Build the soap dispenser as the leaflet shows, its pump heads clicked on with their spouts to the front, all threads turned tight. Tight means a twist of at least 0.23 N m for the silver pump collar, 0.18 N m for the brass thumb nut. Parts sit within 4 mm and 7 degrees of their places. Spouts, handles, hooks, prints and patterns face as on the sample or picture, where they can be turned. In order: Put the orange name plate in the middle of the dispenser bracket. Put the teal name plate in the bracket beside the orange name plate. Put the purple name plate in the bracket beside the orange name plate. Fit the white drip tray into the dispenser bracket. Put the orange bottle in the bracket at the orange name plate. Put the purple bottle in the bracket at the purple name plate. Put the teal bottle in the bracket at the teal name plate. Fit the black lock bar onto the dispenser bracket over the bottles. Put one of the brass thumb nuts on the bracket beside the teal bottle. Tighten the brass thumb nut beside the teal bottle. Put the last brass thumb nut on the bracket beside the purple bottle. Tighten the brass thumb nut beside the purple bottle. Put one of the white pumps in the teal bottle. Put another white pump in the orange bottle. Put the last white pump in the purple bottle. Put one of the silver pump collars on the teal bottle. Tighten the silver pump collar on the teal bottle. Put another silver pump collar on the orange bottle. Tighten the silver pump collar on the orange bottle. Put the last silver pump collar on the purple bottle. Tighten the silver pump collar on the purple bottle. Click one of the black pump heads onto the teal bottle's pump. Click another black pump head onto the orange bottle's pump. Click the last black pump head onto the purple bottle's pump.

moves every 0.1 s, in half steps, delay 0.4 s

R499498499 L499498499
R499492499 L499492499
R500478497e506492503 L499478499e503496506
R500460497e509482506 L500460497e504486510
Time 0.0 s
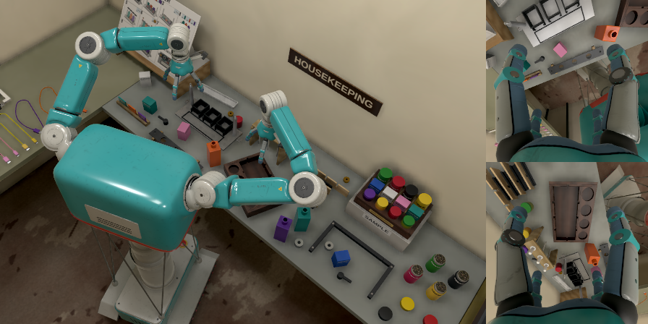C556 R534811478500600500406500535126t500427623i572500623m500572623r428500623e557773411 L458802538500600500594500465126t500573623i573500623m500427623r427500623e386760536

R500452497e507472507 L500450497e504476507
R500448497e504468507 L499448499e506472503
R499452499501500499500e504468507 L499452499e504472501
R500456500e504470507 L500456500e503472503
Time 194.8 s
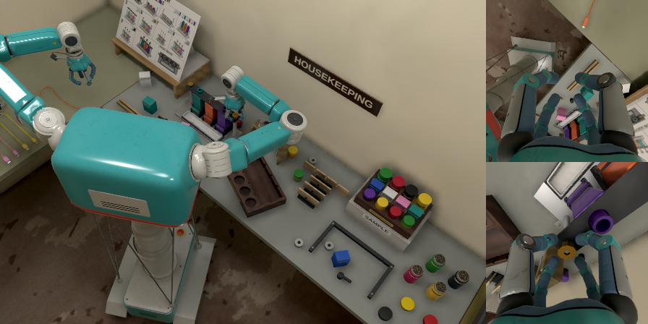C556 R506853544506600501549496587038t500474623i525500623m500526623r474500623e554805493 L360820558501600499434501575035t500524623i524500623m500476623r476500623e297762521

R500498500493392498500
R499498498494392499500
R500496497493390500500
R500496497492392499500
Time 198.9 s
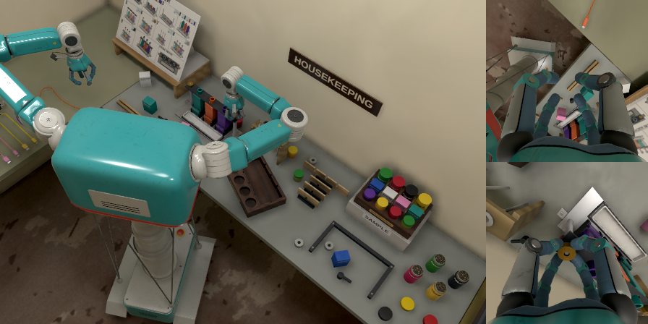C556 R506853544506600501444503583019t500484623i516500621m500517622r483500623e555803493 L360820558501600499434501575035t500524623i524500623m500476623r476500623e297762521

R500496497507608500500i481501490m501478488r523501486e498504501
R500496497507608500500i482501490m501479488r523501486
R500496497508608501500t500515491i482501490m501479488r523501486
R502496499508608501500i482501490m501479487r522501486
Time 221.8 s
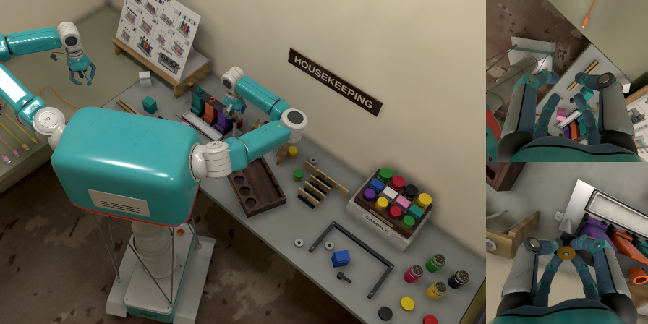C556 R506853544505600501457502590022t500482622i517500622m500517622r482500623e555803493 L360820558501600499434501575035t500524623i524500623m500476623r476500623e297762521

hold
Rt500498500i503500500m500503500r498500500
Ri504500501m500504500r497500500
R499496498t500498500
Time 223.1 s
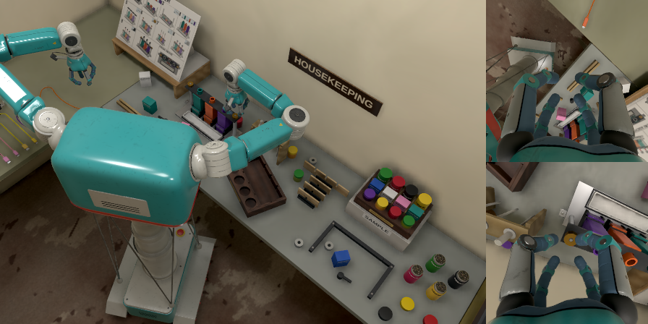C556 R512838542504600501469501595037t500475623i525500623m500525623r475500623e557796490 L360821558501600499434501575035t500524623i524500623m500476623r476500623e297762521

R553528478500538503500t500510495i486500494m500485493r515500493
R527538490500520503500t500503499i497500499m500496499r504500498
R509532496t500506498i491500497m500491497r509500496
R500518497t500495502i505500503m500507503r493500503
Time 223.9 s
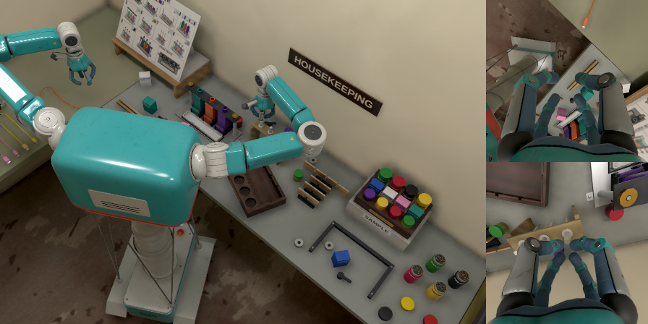C556 R533840533500600500520500598014t500485621i513500620m500512620r488500620e567791469 L360820558501600499434501575035t500524623i524500623m500476623r476500623e297762521

hold
R502498499
R502500499
hold
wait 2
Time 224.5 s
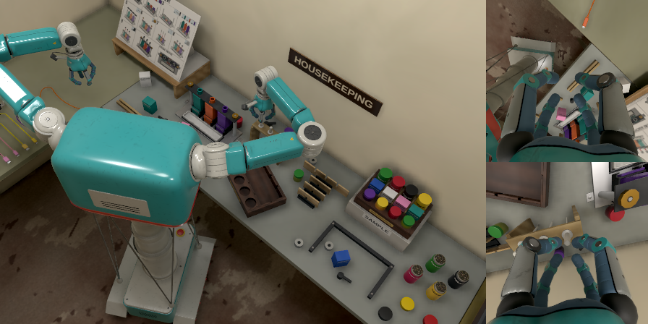C556 R533840533500600500520500598025t500481623i519500623m500519623r481500623e567791469 L360820558501600499434501575035t500524623i524500623m500476623r476500623e297762521

R500514500
R498532501
R498538501e500512500
R500532500e500508500
R500518497
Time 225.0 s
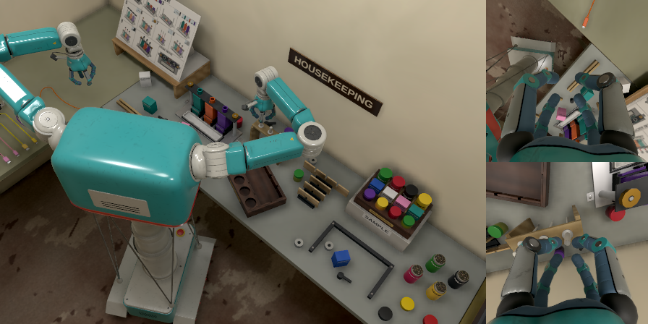C556 R533842533500600500520500598025t500481623i519500623m500519623r481500623e567792469 L360820558501600499434501575035t500524623i524500623m500476623r476500623e297762521

hold
R500496500
Rt500504500i497500500m500496500r504500500
Rt500505500i496500500m500495500
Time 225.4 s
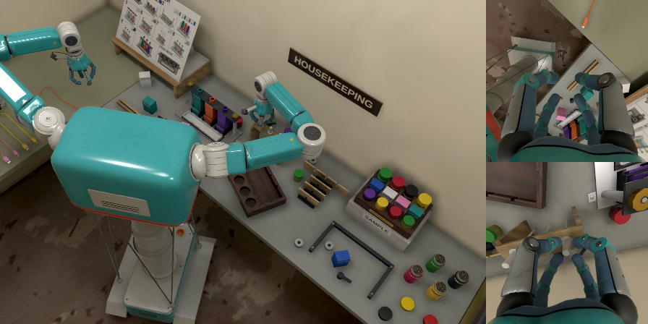C556 R533849533500600500520500598025t500481623i519500623m500519623r481500623e567794469 L360821558501600499434501575035t500524623i524500623m500476623r476500623e297762522

R499498498t500505500m500495500r505500500
Rt500505500i496500500m500494500r505500500
Rt500505500i496500500m500494500r505500500
Rt500505500i496500500m500494500r505500500
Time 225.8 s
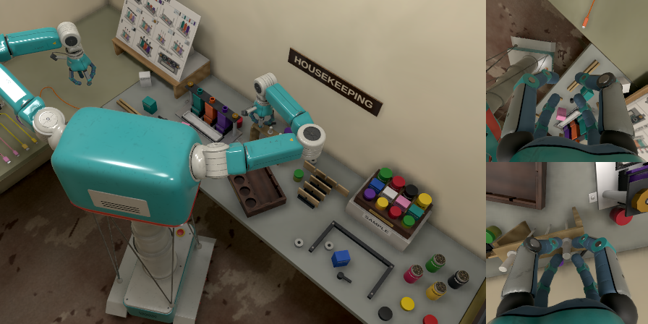C556 R533849534500600500520500598018t500485623i516500623m500516623r484500623e567794469 L360820558501600499434501575035t500524623i524500623m500476623r476500623e297762521

Rt500505500i495500500m500494499r505500500
Rt500500499i495500500m500499499r505500500
Rt500499499i495500500r500500499
Rt500507497i494500497m500490496r508500496
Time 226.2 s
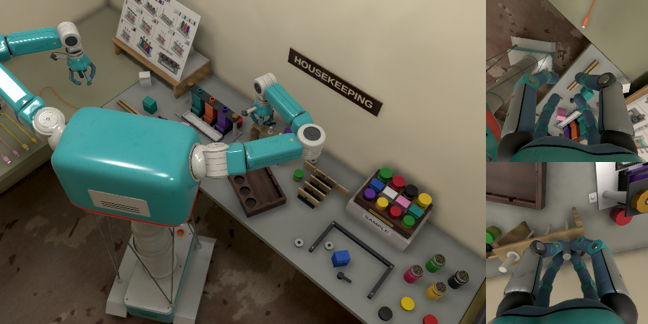C556 R533849533500600500520500598009t500489624i512500623m500511624r488500623e567794469 L360820558501600499434501575035t500524623i524500623m500476623r476500623e297762521

Rt500516492i481500488m500477487r521500487
Rt500523486i472500477m500468477r531500477
Rt500518489i477500483m500473482r525500483
hold
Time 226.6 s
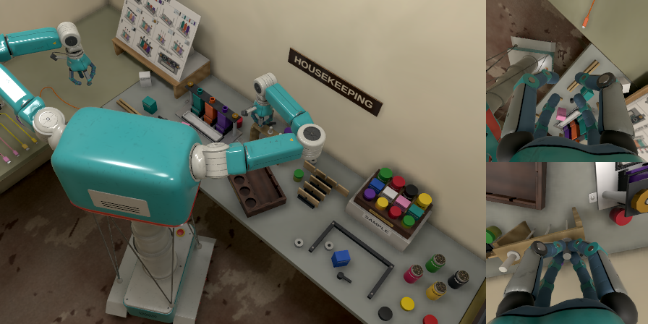C556 R533849533500600500520500598009t500489623i510500624m500511624r489500624e567794469 L360820558501600499434501575035t500524623i524500623m500476623r476500623e297762521

Ri478500484m500474481
hold
hold
R500482500
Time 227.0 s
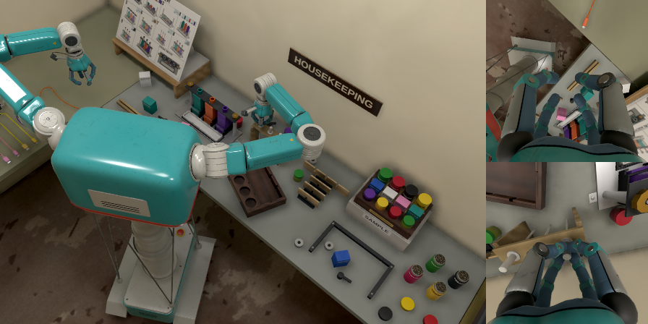C556 R533849533500600500520500598005t500491623i509500623m500510624r490500623e567794469 L360820558501600499434501575035t500524623i524500623m500476623r476500623e297762521

R499464498
R500442497
R500420497
R499396498499500498500
R499380498
R496372501t500518488i479500485e489446518
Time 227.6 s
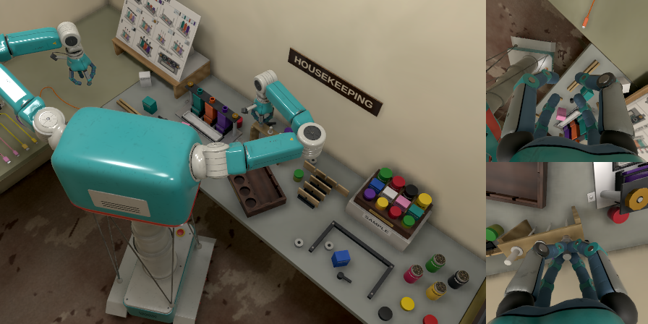C556 R533842534500600500520500598005t500491623i509500623m500509624r490500623e567792469 L360820558501600499434501575035t500524623i524500623m500476623r476500623e297762521

R485378506500498500500e484434522
R455406526500494500500e472436546
R423440550500490500500e457442572
R403468568500488500500e445452586
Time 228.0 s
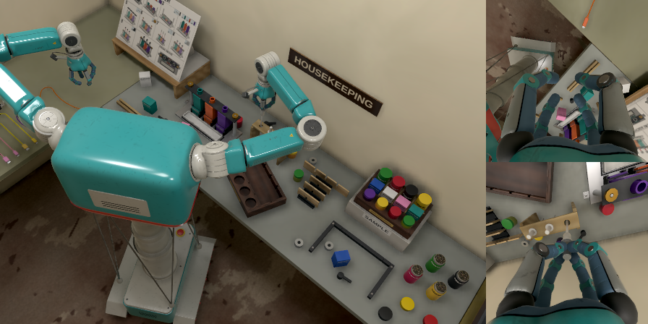C556 R532817534500600500520500598005t500491623i509500623m500509624r490500623e565782472 L360820558501600499434501575035t500524623i524500623m500476623r476500623e297762521

R395486574500488500500e437468592
R394494572500488500500e430484593
R394494572503488500500
R394494572503488500500
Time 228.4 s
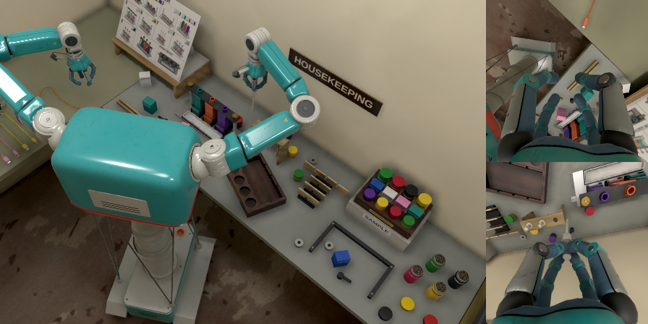C556 R515803546500600500512500599005t500491623i509500623m500510624r490500623e556769486 L360820558501600499434501575035t500524623i524500623m500476623r476500623e297762521

R394496572500488500500
R394496572500488500500t500520486i476501483m500471477r527501480
R396502568501488502500t500522484i474501480m500468474r530501477
R418526554501490502500t500524482i471501477m500466471r532500474
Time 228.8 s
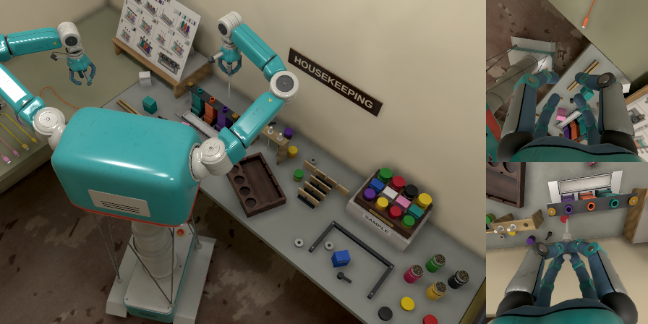C556 R494802561500600500504500600005t500491623i509500623m500510624r490500623e538767506 L360820558501600499434501575035t500524623i524500623m500476623r476500623e297762521

R442550539503492500500
R470552520t500522484i474501481m501468474r529501478
R490538507t500518488i480501487m501473481r524501484
R499520498i480501486m501473480r524501484e504508502
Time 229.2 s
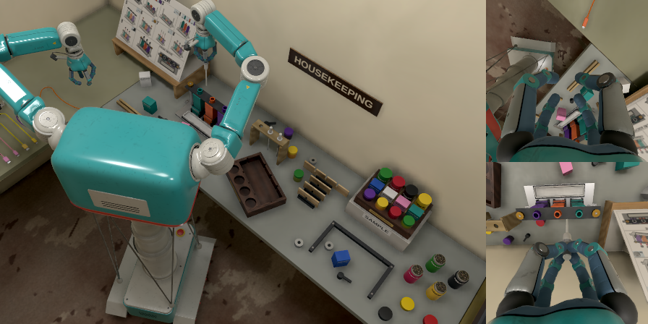C556 R472805575500600499495501600004t500492623i509500622m500509623r491500623e516768520 L360821558501600499434501575035t500524623i524500623m500476623r476500623e297762521

Ri480501486m501473480r524501484e504500499
Ri480501487m501473480r524501484
hold
R500498497
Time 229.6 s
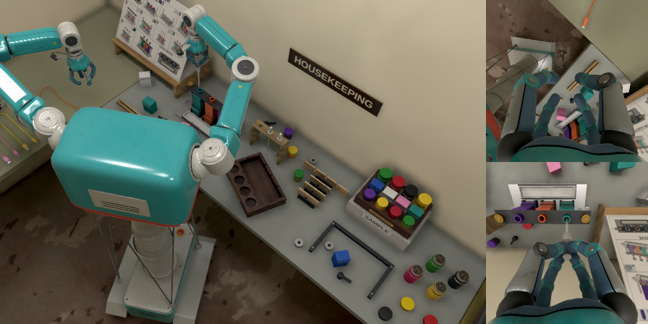C556 R468814578500600500494500600005t500491623i509500623m500509624r491500623e513772522 L360820558501600499434501575035t500524623i524500623m500476623r476500623e297762521

R502506496
R503516498502500499500
R502524499503500498500
R500532497
R500546497
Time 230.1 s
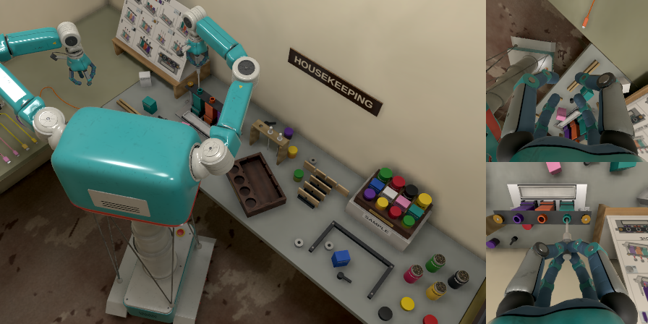C556 R469815578500600501494499600005t500491623i509500623m500509624r491500623e513773522 L360820558501600499434501575035t500524623i524500623m500476623r476500623e297762521

R500558500
R499564498e505532504
R499562498e507526500
R500548497
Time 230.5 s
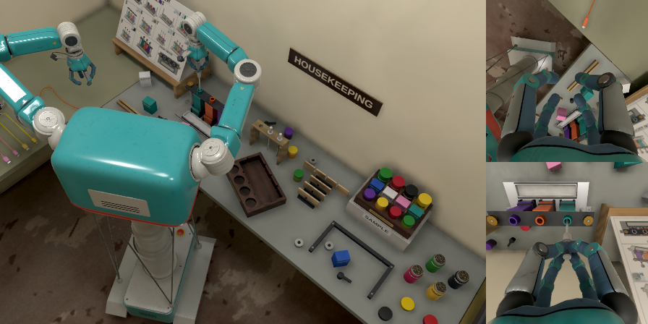C556 R469823578501600502494498600005t500491623i509500623m500509624r491500623e515777522 L360820558501600499434501575035t500524623i524500623m500476623r476500623e297762521

R500532497i480501488m501473480r524501484
R499514498i481501488m501473480r524501484
R499502498i480501488m501473480r524501484
Ri480501487m501472479r524501484
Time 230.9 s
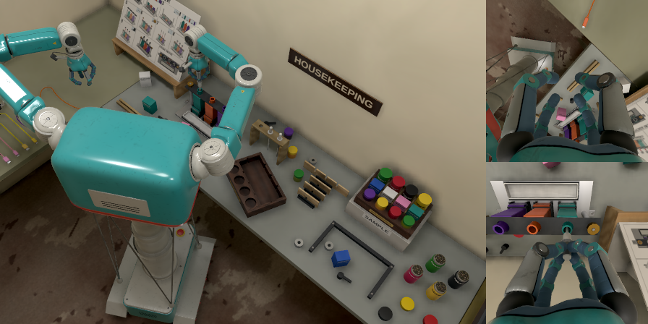C556 R469837578501600502494498600005t500491623i509500623m500509624r491500623e516783523 L360821558501600499434501575035t500524623i524500623m500476623r476500623e297762521

Ri480501487m501472479r524501484
Ri480501487m501472479r524501484
R500502497i480501487m501472479r523501484
R500506497t501519487i481501487m502472479r523501484
R500508500i481501487m502472479r523501484
R499508498i481501488m502472479r523501484
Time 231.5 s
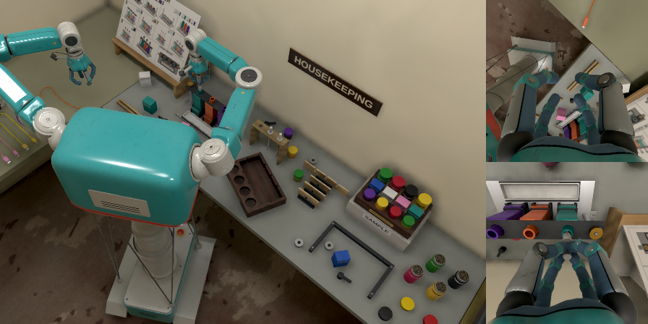C556 R469839578501600502494498600005t500491623i509500623m500509624r491500623e517784523 L360820558501600499434501575035t500524623i524500623m500476623r476500623e297762521

R499508498i481501488m502472479r524501484
R500508497i481502488m502472479r523501484
R500508497t501519487i481502488m502472479r523501484
R502508499t501519487i481502488m502472479r523501484
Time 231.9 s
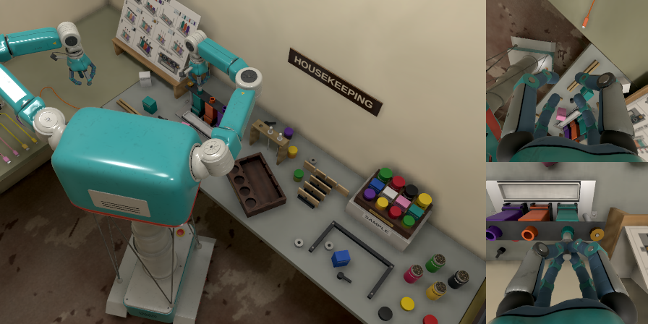C556 R469841578501600502494498600005t500491623i509500623m500509624r491500623e517786523 L360820558501600499434501575035t500524623i524500623m500476623r476500623e297762521

R500508500t501519487i481502488m502472479r523502484
R499508498t501519487i481502488m502472479r523502484
R499508498t501519487i481502488m502472479r523502484
R500508497t501519487i481502489m502472479r523502484
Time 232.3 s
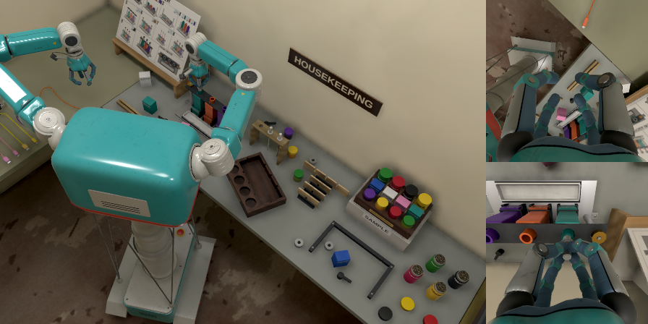C556 R469844578501600502494498600005t500491623i509500623m500509624r491500623e517787523 L360820558501600499434501575035t500524623i524500623m500476623r476500623e297762521

R500508497t501519487i481502489m502472479r523502484
R499506498t501519487i481502488m502472479r523502484
Ri480502488m502471478r524502484
Rt501522484i477502484m502469474r527502480
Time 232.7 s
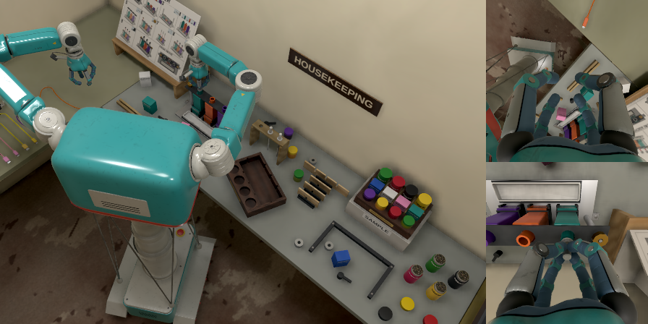C556 R469846578501600502494498600005t500491623i509500623m500509624r491500623e517788523 L360820558501600499434501575035t500524623i524500623m500476623r476500623e297762521

R500498500t501524482i474502481m502466470r530502477
Rt501524482i474502481m502466470r530502477
Ri474502481m502466470r530502476
Rt501524482i474502482m502466471r530502477
R500498497t501524482i474502482m502466471r530502477
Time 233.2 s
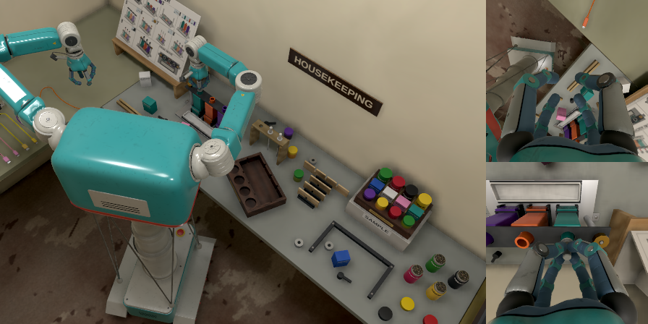C556 R469847578501600502494498600004t500492623i509500623m500509623r491500623e517789523 L360820558501600499434501575035t500524623i524500623m500476623r476500623e297762521

Rt501524482i475502482m502466470r530502477
Rt500514491i485501491m501479486r518501489
Rt500501499i498500499m500498499r502500499
Rt500499500i501500500m500501500r499500500
Rt500498500i502500500m500502500r498500500
Rt500497499i503500499m500503499r497500499
Rt500496499i504500499m500504499r496500499
Rt500496500i504500500r496500500
hold
R499490498r499500501
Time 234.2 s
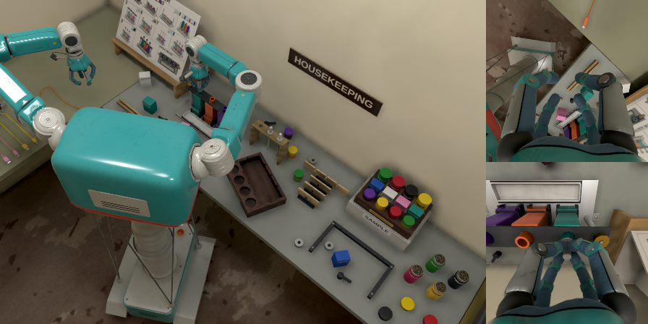C556 R469847578501600502494498600010t500489623i511500623m500512624r488500623e517789523 L360820558501600499434501575035t500524623i524500623m500476623r476500623e297762521

R499476498
R502456499
R505438494
R524432479500502500500
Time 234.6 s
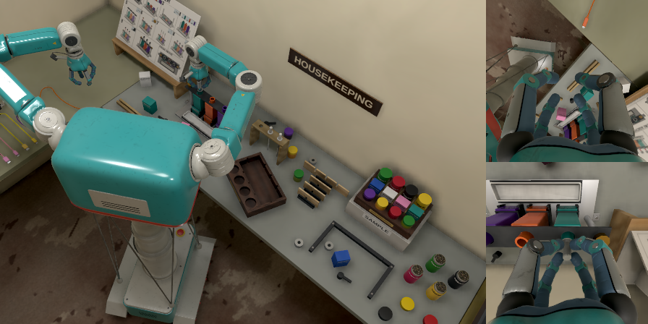C556 R469847578501600502494498600017t500485623i515500623m500515623r485500623e517789523 L360820558501600499434501575035t500524623i524500623m500476623r476500623e297762521

R558442457500506500500
R584460439500508500500t500496500i504500500m500504500r496500499
R597480430500510500500e600486437
R601492424498510501500e599486426
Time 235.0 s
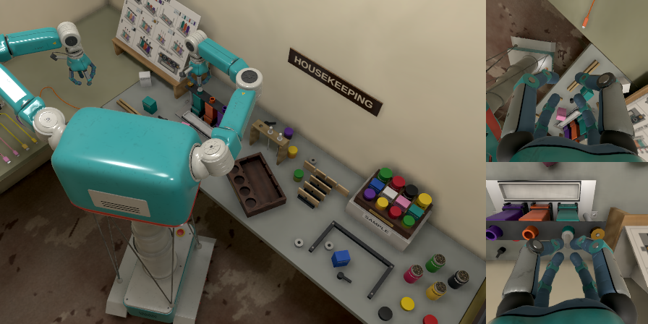C556 R471835576501600502494498600017t500485623i515500623m500516623r485500624e520783521 L360821558501600499434501575035t500524623i524500623m500476623r476500623e297762521

R601496424498510501500r498500500
R601498424498512501500
R599496426498512501500
R600496427497510500500
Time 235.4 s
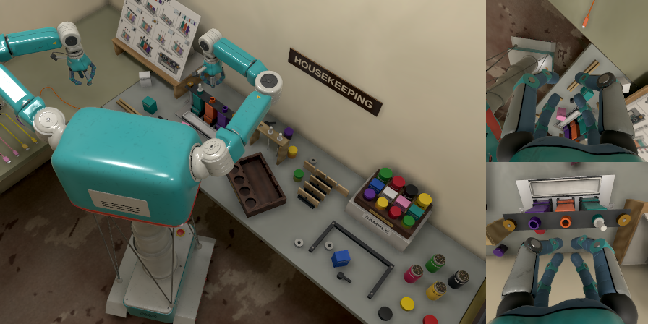C556 R492829562501600502501498600024t500481623i518500623m500519623r482500623e541779508 L360820558501600499434501575035t500524623i524500623m500476623r476500623e297762521

R600496427497510500500
R599498426500510500500
R599498426500510500500
R588510434498510501500
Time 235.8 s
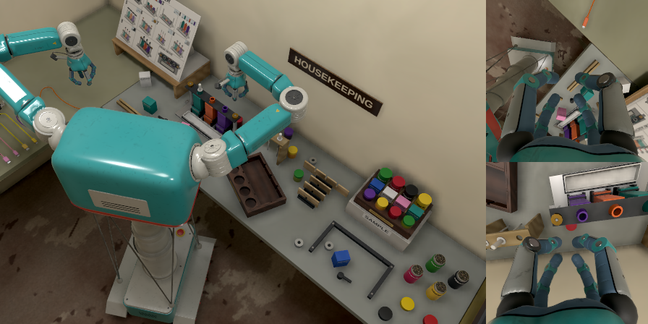C556 R512829547500600501509499600025t500481623i519500623m500519623r481500623e558778487 L360820558501600499434501575035t500524623i524500623m500476623r476500623e297762521

R570536450498508501500
R546550468
R521546484499502498500
R504530495
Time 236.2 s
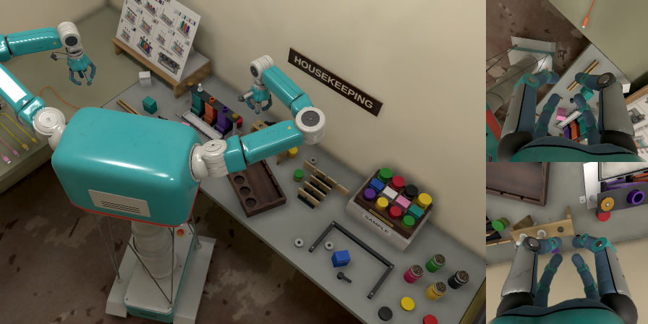C556 R536830530500600501518499598025t500481623i519500623m500519623r481500623e566775463 L360820558501600499434501575035t500524623i524500623m500476623r476500623e297762521

R500512500
hold
hold
R499514498501500502500
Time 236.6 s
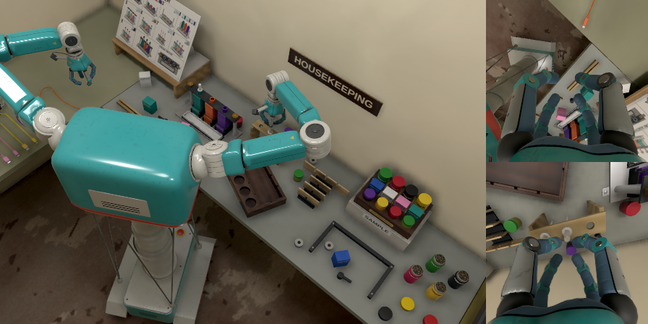C556 R542840525500600500520500598025t500481623i519500623m500519623r481500623e567776458 L360820558501600499434501575035t500524623i524500623m500476623r476500623e297762521

R497532500
R500538500
R500534500e500506507
R499518498
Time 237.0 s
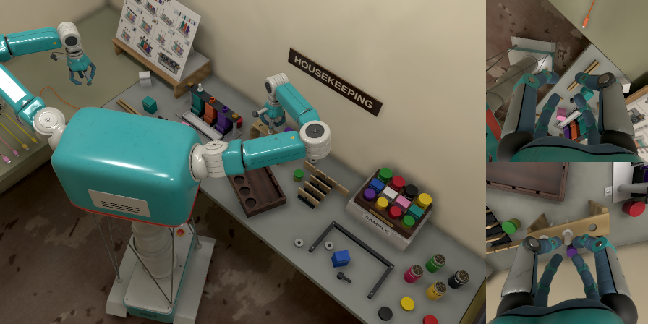C556 R542841525500600500520500598025t500481623i519500623m500519623r481500623e567777458 L360820558501600499434501575035t500524623i524500623m500476623r476500623e297762521

hold
hold
Rt500504500i497500500m500496500r503500500
R500498500t500505500i496500500m500495500r504500500
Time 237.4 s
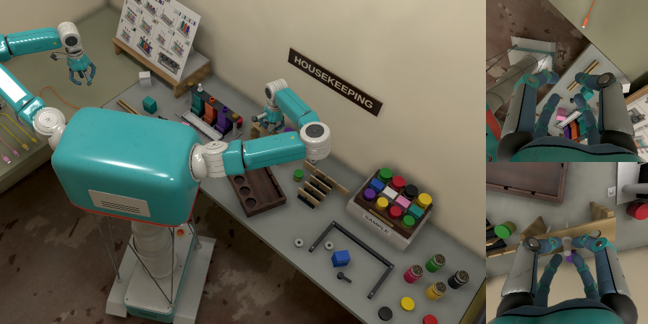C556 R542849525500600500520500598025t500481623i519500623m500519623r481500623e567779459 L360820558501600499434501575035t500524623i524500623m500476623r476500623e297762521

R500500500i496500500
Rt500505500i495500500m500495500r504500500
Rt500505500i495500500m500495500r504500500
Rt500505500i495500500m500495500r504500500
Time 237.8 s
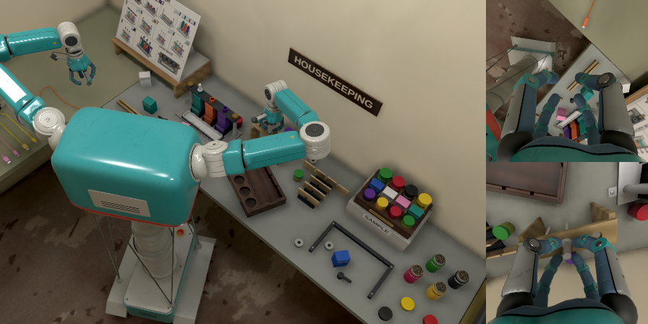C556 R542849525500600501520499598019t500485623i517500623m500516623r483500623e567779459 L360820558501600499434501575035t500524623i524500623m500476623r476500623e297762521

Rt500505500i495500500m500495500r504500500
Rt500502500i495500500m500498500r505500500
Rt500499500i497500500m500499499r505500500
Rt500506497i493500496m500491496r506500497
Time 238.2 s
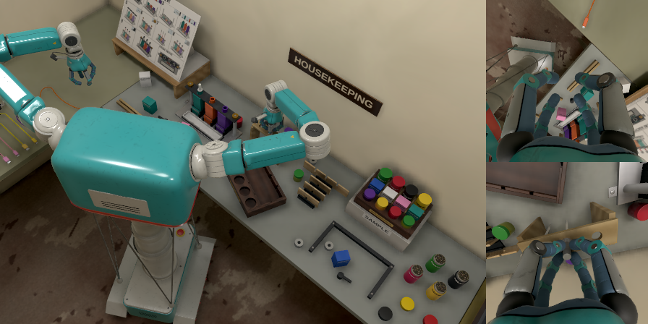C556 R542849525500600501520500598010t500489623i512500623m500512624r487500623e567779459 L360820558501600499434501575035t500524623i524500623m500476623r476500623e297762521

Rt500515491i480500487m500478487r519500488
Rt500523484i470500476m500468476r529500477
Rt500524482i468500473m500467472r531500474
Rt500523483i469500474m500467473r530500475
hold
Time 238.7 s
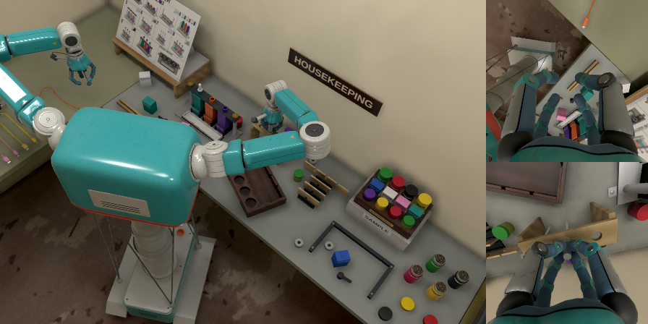C556 R542849525500600501520500598007t500490623i510500624m500511624r489500624e567779459 L360820558501600499434501575035t500524623i524500623m500476623r476500623e297762521

hold
R500482497
R500466497
R499446498
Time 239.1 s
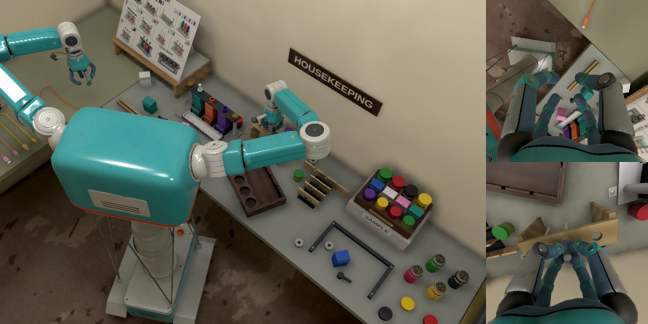C556 R542849525500600501520500598005t500492622i509500622m500510623r491500622e567779459 L360820558501600499434501575035t500524623i524500623m500476623r476500623e297762521

R499428498
R502404499
R500384497
R497376500
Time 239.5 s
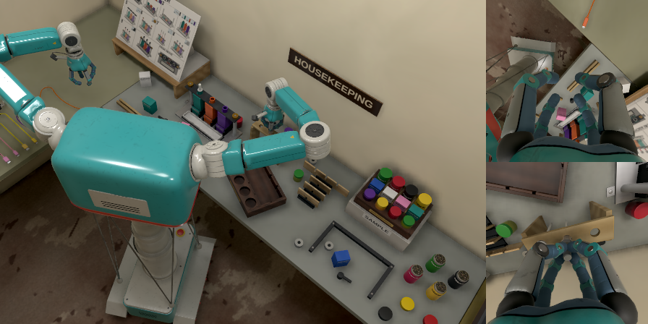C556 R542843525500600501520499598005t500492622i509500622m500510623r491500622e567777458 L360820558501600499434501575035t500524623i524500623m500476623r476500623e297762521

R491380504
R464402522500496500500
R435428544499490498500e480482577
R413460558499488498500e472488596
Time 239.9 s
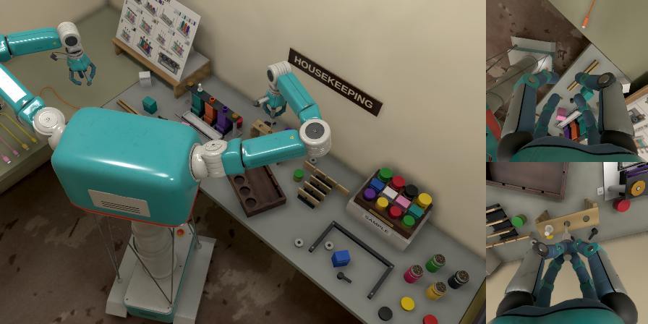C556 R542815526500600501520499598005t500492622i509500622m500510623r491500622e566771457 L360820558501600499434501575035t500524623i524500623m500476623r476500623e297762521

R402482566500488500500
R399494568500488500500
R397494570500488500500
R396494568501486502500
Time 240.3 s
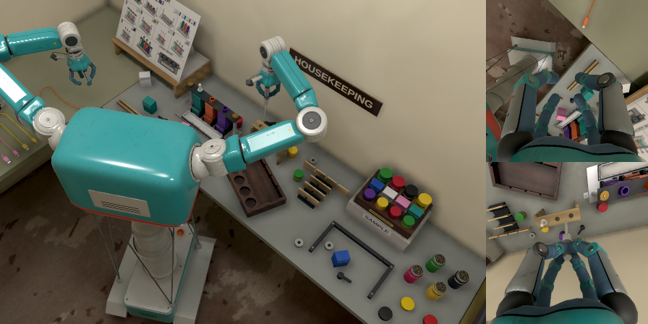C556 R529803534500600500514500599005t500492622i509500622m500510623r491500622e562767472 L360821558501600499434501575035t500524623i524500623m500476623r476500623e297762521

R398496567503486500500
R399498566503488500500e421492582
R402504563500488500500e418494571
R421526552500490500500
